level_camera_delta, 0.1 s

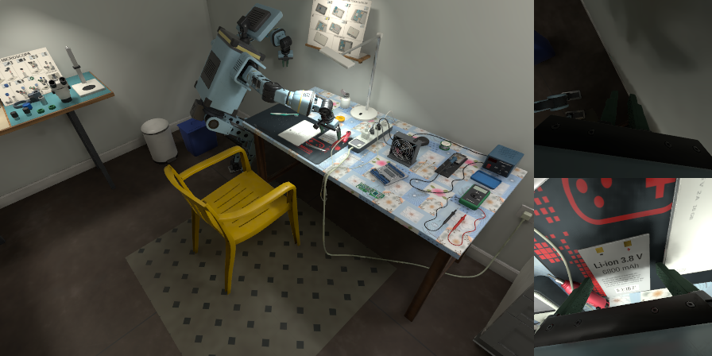R 309 1009 1492, 22 95 21, -70 1 72, 110. L 86 934 2371, -2 94 35, 100 1 2, 18. Base. Camera 1035, -4 66 75, 100 6 0

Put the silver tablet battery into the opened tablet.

R500502500 B500500500
